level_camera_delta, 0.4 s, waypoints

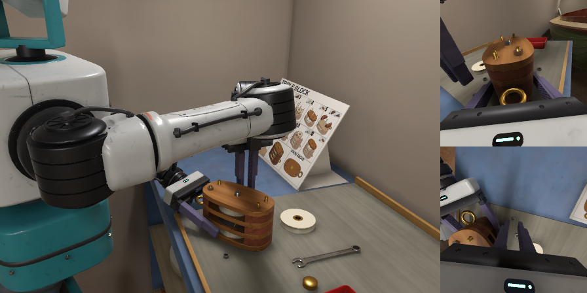R 75 473 873, 0 100 1, 91 0 42, 23. L 24 519 773, 76 31 -57, -60 0 -80, 98. Base. Camera 552, 0 38 93, 100 -1 0

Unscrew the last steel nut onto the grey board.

R493430495499587500500 L500500500500500500490
